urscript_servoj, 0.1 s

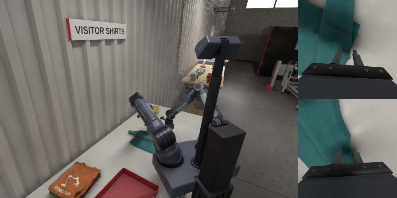R joints -1 63 25 105 -72 42 57, 428 -25 45, 5 4 -100, 39 -92 -2, 34. L joints 4 69 20 71 -45 55 95, 565 89 45, -5 -5 -100, 86 -52 -2, 34. Torso joints 591. Base. Camera -596 562 889, 86 -34 -39, -35 -93 4
servoj([-0.0100, 1.0962, 0.4357, 1.8310, -1.2629, 0.7369, 0.9864]) # right
rq_move(177) # right
servoj([0.0637, 1.2046, 0.3532, 1.2458, -0.7850, 0.9661, 1.6600]) # left
rq_move(175) # left
set_torso([0.591])
set_base([0.000, 0.000, 0.0000])

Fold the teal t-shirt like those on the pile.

servoj([-0.0134, 1.1167, 0.4171, 1.8248, -1.2830, 0.7179, 0.9993]) # right
servoj([0.0649, 1.2236, 0.3443, 1.2379, -0.7877, 0.9518, 1.6635]) # left
set_base([0.000, 0.000, 0.0001])
